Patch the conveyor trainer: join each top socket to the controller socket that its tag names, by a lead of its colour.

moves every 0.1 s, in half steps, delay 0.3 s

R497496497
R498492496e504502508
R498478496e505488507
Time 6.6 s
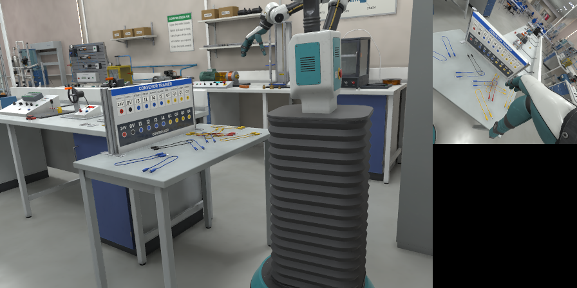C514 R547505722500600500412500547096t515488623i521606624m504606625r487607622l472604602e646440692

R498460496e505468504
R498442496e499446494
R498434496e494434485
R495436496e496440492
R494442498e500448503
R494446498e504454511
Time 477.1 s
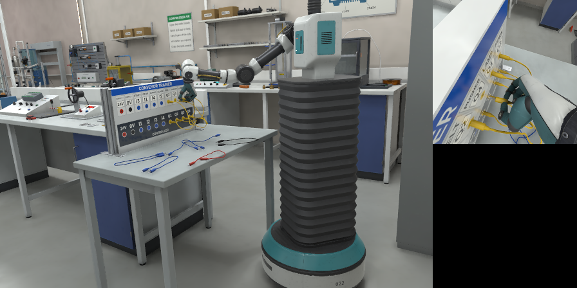C514 R446568777445583494555542572000t518536606i519558608m506545563r490543556l478542550e537530753

hold
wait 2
R514496488
R526496480
R536498475
R536496475
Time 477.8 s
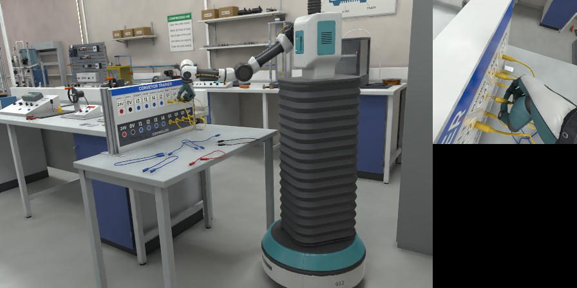C514 R444568778444583494555542572000t518536606i519557608m506545563r490543556l478542550e536528753

R536496475
R532496477
R523496485
hold
hold
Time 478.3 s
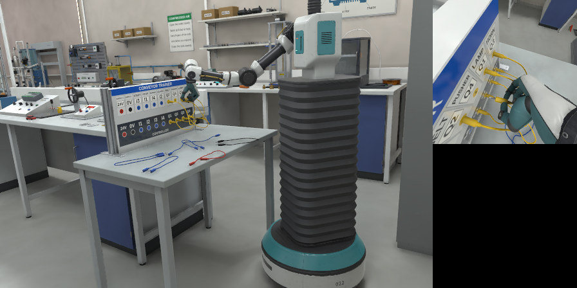C514 R451568773444583494555543572000t518536606i519557608m506545563r490543556l478542550e541535752

hold
hold
R487496510
R472498521501502498500
R465496528
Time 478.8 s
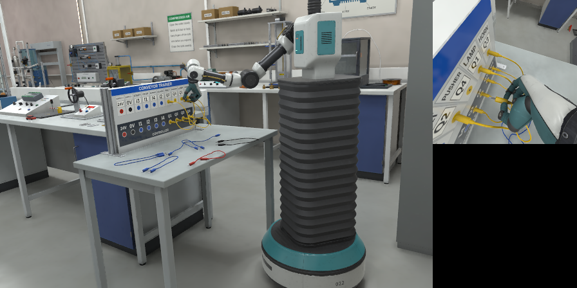C514 R453568771444583494555543572000t518536606i519557608m506545563r490543556l478542550e543537751

R467496525500502500500
R475494521
R483496515
R492494507
hold
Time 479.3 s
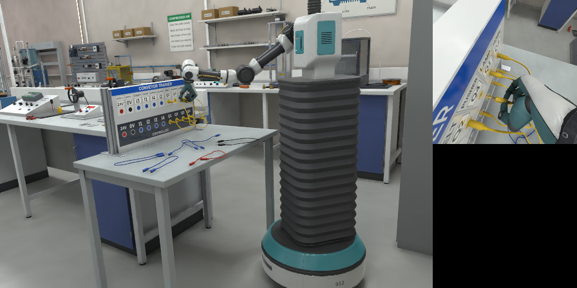C514 R446568776445583494556542571000t518536606i519557608m506545563r490543556l478542550e538531752

hold
R503496500
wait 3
R500496500
R496496502
R492494504
R493494505
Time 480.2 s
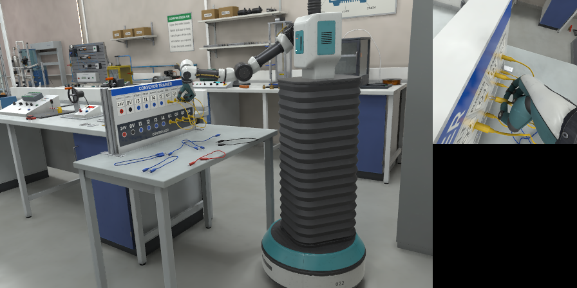C514 R444568778445583494556542571000t518536606i519557608m506545563r490543556l478542550e536527753

hold
R502496501
Rt500507496i501493496
Rt500508496i501492496
Rt500506497i501494497
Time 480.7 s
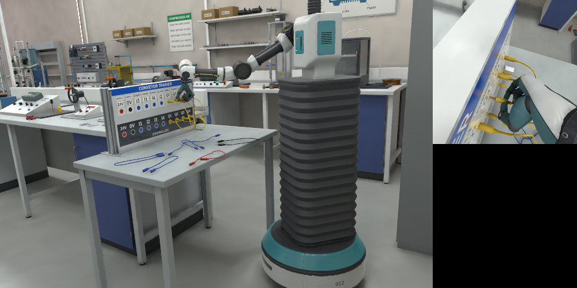C514 R442568779445583494556542571000t518536606i519557608m506545563r490543556l478542550e534525753

hold
R501496498
hold
R498494499
R496494499
R494494501
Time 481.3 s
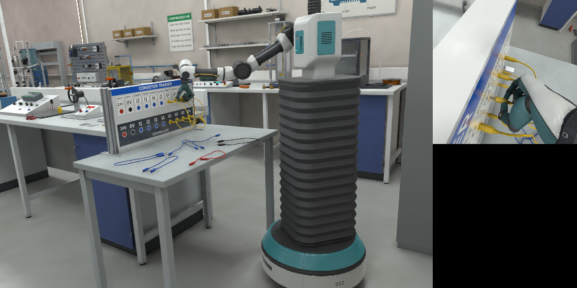C514 R442568779445583494556542571000t518536606i518557608m506545563r490543556l478542550e534525753

R493494502
R493494505t501508496i501493496
R493494505t502509496i502491496
R495496506t502510495i502490495
Rt502511494i502489494
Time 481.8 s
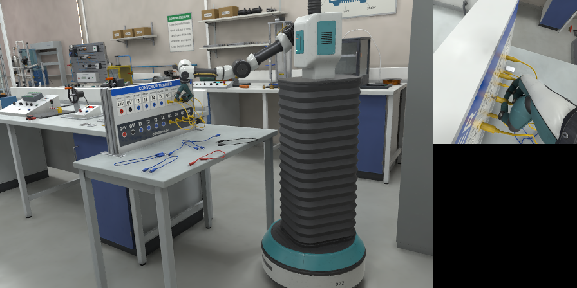C514 R441568779445583494556542571000t517536606i518557608m506545563r490543556l478542550e533523752

Rt502512494i502488493
hold
hold
R499494502t504519489i504482488r499500501l501500501
R497494503t505525481i506476481
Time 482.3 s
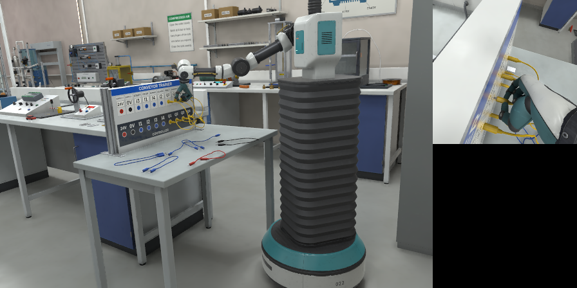C514 R440568780445583494556542571000t517537606i518557608m506545563r490543556l478542550e532521752

R493494505t505526481
R491494508i506475480r500500499
R488492511
R486492514
R484492513
R484492513
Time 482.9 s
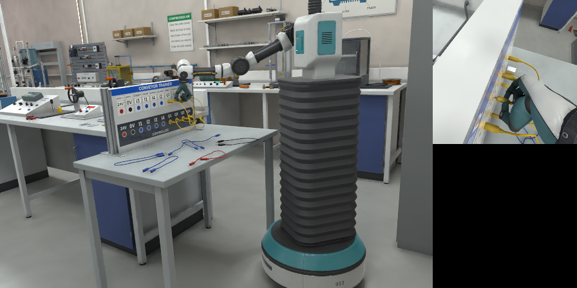C514 R440568780445583494556542571000t516538605i518558608m506545563r489543557l478542551e531519752

R488494511
R488494511
hold
hold
hold
